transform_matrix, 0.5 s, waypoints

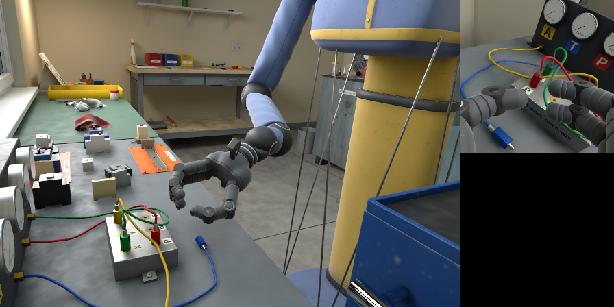R 707 118 87, 89 32 -33, 41 -87 28, 22, tips 0 -23 158, 15 21 160, -15 22 160. Camera 933 647 391, -49 -81 -31, -86 51 5
matrix: 0.196 0.411 0.890 0.707 0.385 -0.867 0.316 0.118 0.902 0.281 -0.328 0.087; gripper: 0.022; thumb: 0.000 -0.023 0.158; index: 0.015 0.021 0.160; middle: -0.015 0.022 0.160

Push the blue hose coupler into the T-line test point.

matrix: 0.333 0.493 0.804 0.683 0.656 -0.733 0.177 0.120 0.677 0.469 -0.568 0.092; middle: -0.015 0.021 0.160
